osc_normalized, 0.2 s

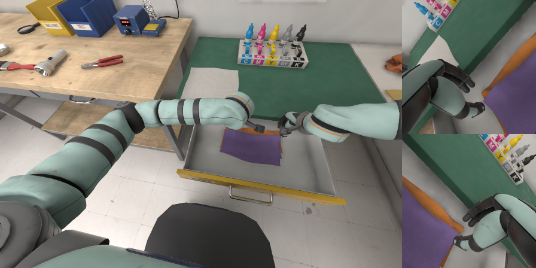R 501 -221 805, -5 0 -100, 100 -2 -5, 28, tips 13 19 105, 18 60 105, 3 60 105. L 505 -40 805, -5 0 -100, -100 7 5, 29, tips 13 -18 104, 18 -60 105, 3 -60 105. Base. Head 10 46. Camera 198 13 1245, 48 12 -87, 17 -98 -4

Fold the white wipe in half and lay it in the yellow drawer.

[0.018, 0.035, 0.117, 0.000, 0.000, 0.000, 0.31, 0.000, 0.000, 0.000, 0.000, 0.000, 0.000, 0.000, 0.000, 0.000, 0.017, 0.030, 0.112, 0.000, 0.000, 0.000, 0.28, 0.000, 0.000, 0.000, 0.000, 0.000, 0.000, 0.000, 0.000, 0.000, 0.000, 0.000, 0.000, 0.000, 0.000]
